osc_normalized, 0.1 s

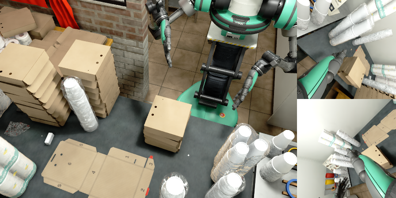R 466 -209 521, 13 98 -13, 87 -18 -46, 29, tips 56 104 74, 27 143 97, 4 153 102, -17 145 98, -40 123 85. L 470 20 328, 33 -93 -15, -66 -34 66, 28, tips 56 -104 74, 27 -141 100, 5 -153 102, -17 -145 97, -39 -121 88. Base. Camera 1189 -110 1192, -52 -19 -83, -32 95 -2

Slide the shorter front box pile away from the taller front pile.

[0.053, -0.078, -0.116, 0.002, 0.052, -0.019, 0.39, 0.000, 0.000, 0.000, 0.000, 0.000, 0.000, 0.000, 0.000, 0.000, 0.000, 0.000, 0.000, 0.000, 0.000, 0.000, 0.054, -0.078, -0.043, 0.017, 0.027, -0.025, 0.41, 0.000, 0.000, 0.000, 0.000, 0.000, 0.000, 0.000, 0.000, 0.000, 0.000, 0.000, 0.000, 0.000, 0.000, 0.000, 0.000, 0.000, 0.000]
